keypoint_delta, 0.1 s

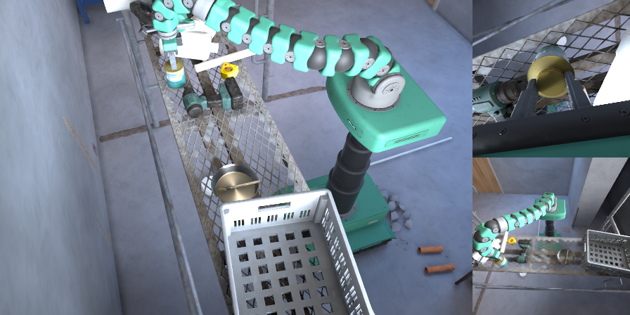R -250 946 1136, 0 100 0, -20 0 98, 42. Camera 1055, -1 81 59, 100 2 0

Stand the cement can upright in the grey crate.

R498501500507501513495501489
